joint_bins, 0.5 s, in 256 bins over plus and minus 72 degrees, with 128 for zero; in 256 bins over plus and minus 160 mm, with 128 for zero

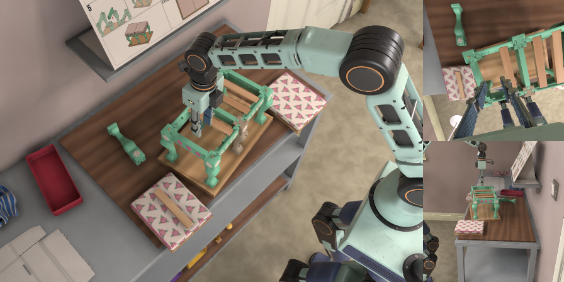R joints -15 32 -6 87 4 61 9, 565 101 1011, 1 1 -100, -2 -100 -1, 38. Torso joints 369. Base. Camera 200 617 1966, 28 -44 -85, -82 -57 2

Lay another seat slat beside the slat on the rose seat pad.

137 130 128 129 130 125 118 70 128 128 128 128
